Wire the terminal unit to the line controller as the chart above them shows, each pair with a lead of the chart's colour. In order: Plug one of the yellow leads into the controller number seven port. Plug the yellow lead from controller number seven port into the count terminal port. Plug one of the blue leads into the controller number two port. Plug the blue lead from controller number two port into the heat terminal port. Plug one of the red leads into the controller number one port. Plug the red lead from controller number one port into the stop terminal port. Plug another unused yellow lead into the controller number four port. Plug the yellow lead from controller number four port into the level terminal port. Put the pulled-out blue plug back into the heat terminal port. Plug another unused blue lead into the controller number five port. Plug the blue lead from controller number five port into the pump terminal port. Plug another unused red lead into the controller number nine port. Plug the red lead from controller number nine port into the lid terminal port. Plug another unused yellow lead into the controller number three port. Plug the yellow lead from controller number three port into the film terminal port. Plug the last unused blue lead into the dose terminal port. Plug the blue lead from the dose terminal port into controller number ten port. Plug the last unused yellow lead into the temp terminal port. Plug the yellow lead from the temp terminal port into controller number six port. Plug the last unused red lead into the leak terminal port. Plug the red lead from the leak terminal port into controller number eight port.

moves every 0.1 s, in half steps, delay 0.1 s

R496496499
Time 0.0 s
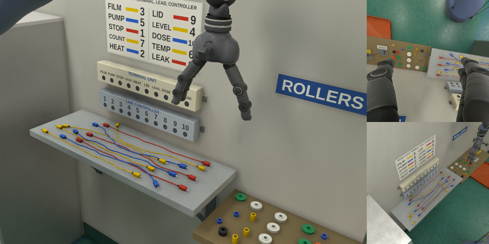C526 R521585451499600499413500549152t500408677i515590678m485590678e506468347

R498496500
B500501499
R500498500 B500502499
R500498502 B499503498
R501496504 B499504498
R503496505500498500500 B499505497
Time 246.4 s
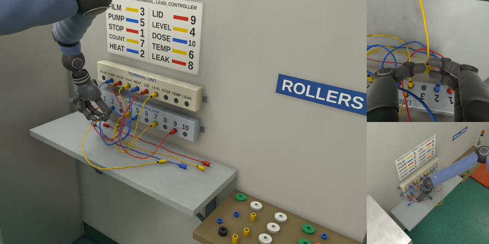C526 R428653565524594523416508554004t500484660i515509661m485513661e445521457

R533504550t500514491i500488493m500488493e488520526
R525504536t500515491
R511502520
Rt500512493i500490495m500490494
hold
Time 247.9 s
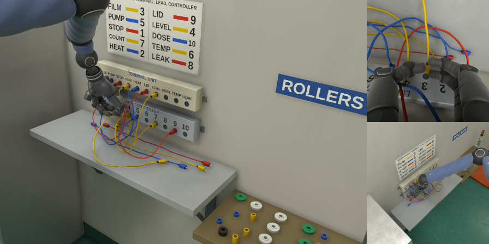C526 R436652575527593527416509554004t500485660i515509661m485513661e444523460

R503498507t500514492i500489494m500488493
R503502509t500515491i500488493
R503502509m500487493
R503498509500500500500
R505496509502502498500
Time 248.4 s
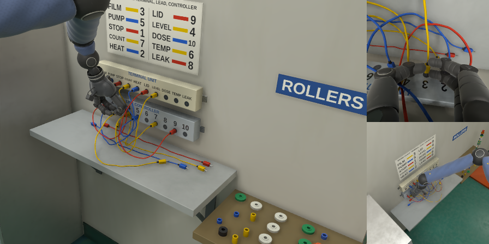C526 R437652577527592529416508554004t500485660i515509661m485513662e444524460

R506496511505502497500
R506494513505502495500
R506494511505502495500
R506494513
R508494513
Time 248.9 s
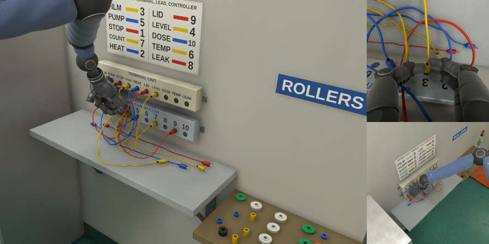C526 R438652579530590533416508554003t500485660i515509661m485513662e445524459

R509494518
R511494518
R513494520
R498498500498502500500
hold
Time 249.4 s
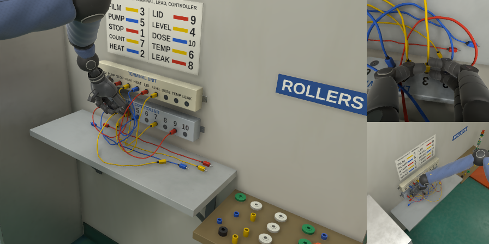C526 R439652580531589534416508554004t500485660i515509660m485513662e445525459

R498498500
hold
hold
hold
R505494509496502501500
R510492516
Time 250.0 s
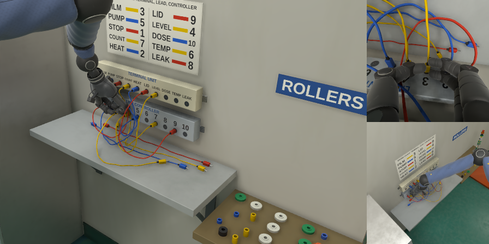C526 R439652580530589533416508554004t500485660i515509660m485513662e445525460

R510494516
R510494516
hold
hold
R503496507498502500500t500513491i500489494m500488492
R500498502500500500500t500506495i500497497m500496495
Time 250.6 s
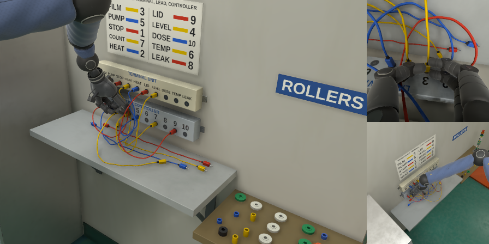C526 R439652580531589534416509554004t500485660i515510660m485513662e445525459

R498498500t500497498i500507499m500504497
Rt500494499i500510500m500507498
Rt500493501i500511502m500508500
Rt500495501i500511503m500505501
R494494501t500499500i500511503
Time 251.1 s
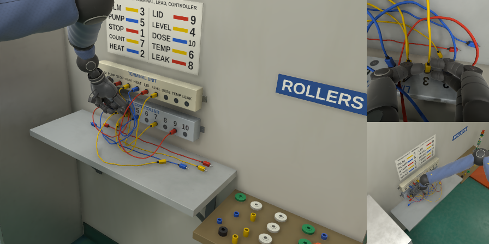C526 R440652580531588535416508553017t500478659i515515658m485520660e445525458

R492492499i500511503
R480482483i500510503e501490496
R467472463i500509503e504478486
R453472438i500504502e513474470
R442480418i500496499e518482462
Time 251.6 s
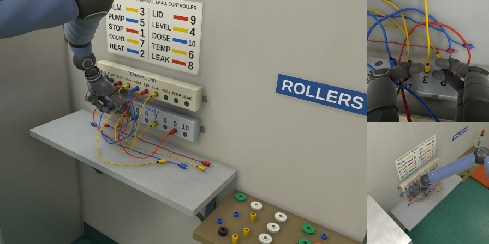C526 R435648574531589534416508554022t500478658i515526661m485520660e447520454

R437486411i500494498e518486462
R437488411e513484468
R435490411498504502500e508482475
R435490411495510503500e505484483
R441490410491520507500i500499500e501486492
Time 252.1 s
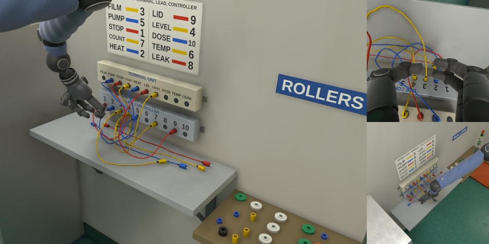C526 R419645550531589534417508555020t500478658i515521660m485520660e450514446

R452492406488528512500e502488490
R482500408488532512500e512492474
R518506412490532513500e524504451
R551512421490532515500e535514429
R574516428492530515500e539522415
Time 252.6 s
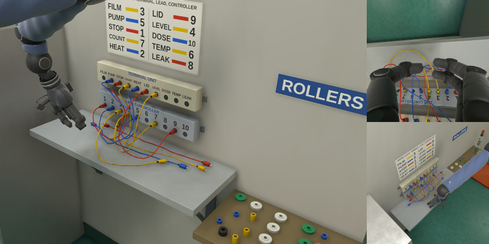C526 R417646524528594518435505576019t500479658i515520660m485520660e454513436

R585520434494528513500e538524411
R586520438494528511500e534524414
R584518440494528511500e529524415
R584516440496528512500e528530411
R586518438496528512500e524526413
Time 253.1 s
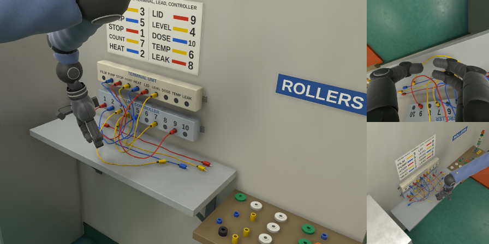C526 R438651509520598508455502589019t500479658i515520660m485520660e463519412

R587518437498526512500e519528414
R586518438498522510500e517528416
R584518440499516508500e512522425
R586518442e509522431
R585520446500504500500e506520436
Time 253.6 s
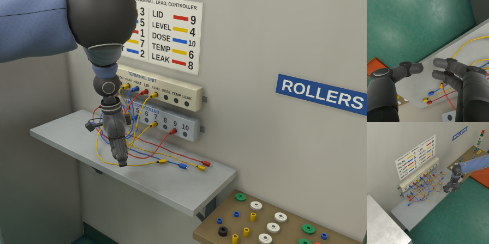C526 R462657492511599503473500596019t500479658i515520660m485520660e467525391

R582530466500502498500
R576536494e505540491
R557536521e507556517
R535532536
R518520541
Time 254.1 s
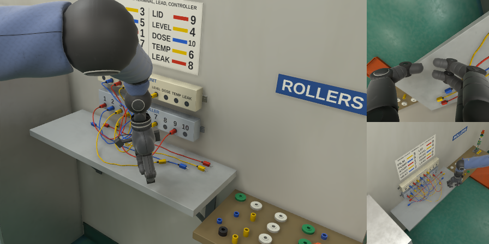C526 R481666489511599503474500597019t500479658i515520660m485520660e468534390

R510508542
R508504552
R511506562
R509506572
R509504574e488508577
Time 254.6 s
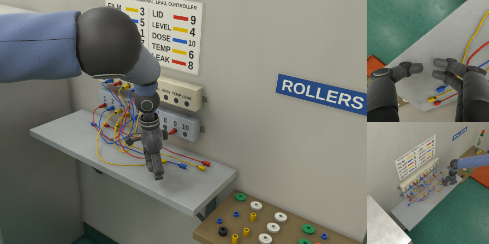C526 R486670503511599503474500597019t500479658i515520660m485520660e467537404

R503502573
R499498571
R497494558
R495496544
R496496524m500499500
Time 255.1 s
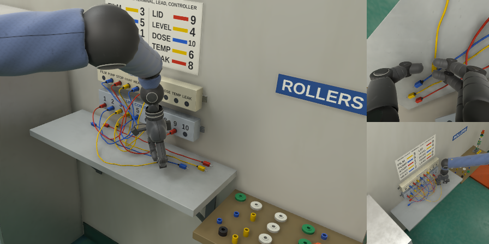C526 R487671521512599503474500597019t500479658i515520660m485520660e463539421

hold
hold
hold
Rm500501500
hold
hold
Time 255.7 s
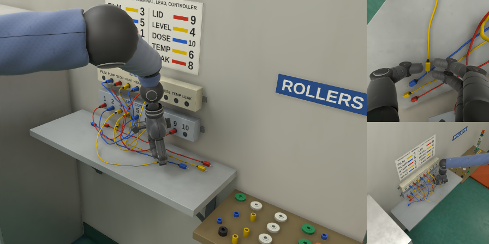C526 R486671523512599503474500596019t500479658i515520660m485520660e463539422

hold
hold
hold
R498502500500498500500
R496510499
R496514499500498500500
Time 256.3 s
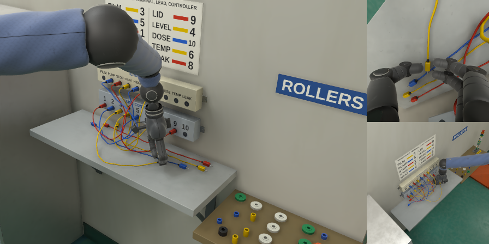C526 R487671523512599503473500596019t500479658i515520660m485520660e463540422

R496514499500496500500
R496512499m500499500
R496508499
R498504500
Ri500500501
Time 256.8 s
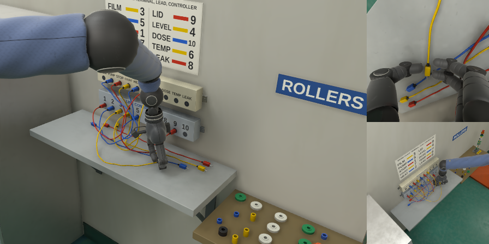C526 R486675523511599504471500596018t500479658i515519659m485519660e463541422

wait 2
R498498498t500505500i500496501m500495500
R496496497
R496494499i500496501m500495500
R496492499t500501500i500496500m500495500
R498492500t500498500i500495500m500501500
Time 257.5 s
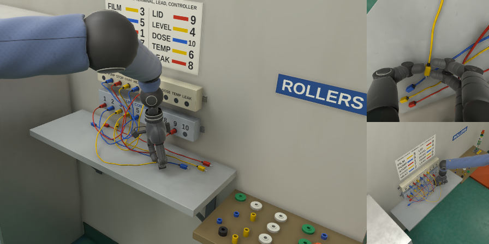C526 R486675523511599504471500596010t500483659i515515660m485515660e463541422

Ri500495500m500501500
Ri500495500
Ri500495500
Ri500495500
Ri500495500
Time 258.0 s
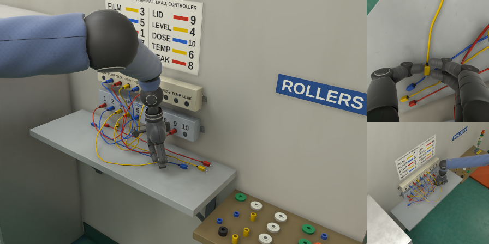C526 R486674523511599504471500596009t500481659i515508660m485515661e463541422

Rt500502500i500499500m500499500
Rt500507497i500496497m500495497
Rt500512494i500492494m500491495
Rt500515492i500489493m500488494
hold
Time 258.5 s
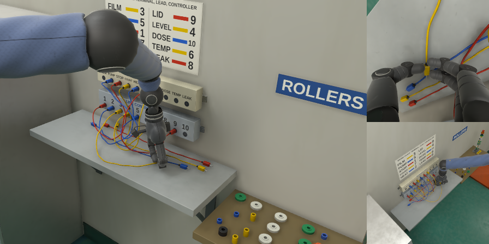C526 R486674523511599504471500596005t500482659i515507660m485513659e463541422

hold
hold
Ri500488494
Rm500489495
R496494497
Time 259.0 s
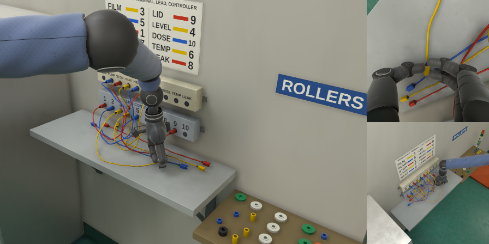C526 R486674523511599504471500596004t500483659i515507660m485512660e463541422

R495490491
R495486481e504492486
R491484468e506486475
R486484457500498500500e507490465
R477486440t500515491i500488493
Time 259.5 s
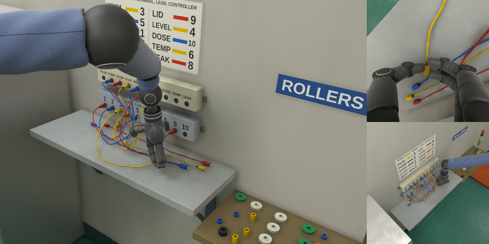C526 R485672516512599504471500596004t500482659i515507661m485512660e465538415

R468476430500498500500
R455470424498496500500
R443460426496492499500e506474434
R428454442496488499500e504472450
R419450461496484499500e501474470
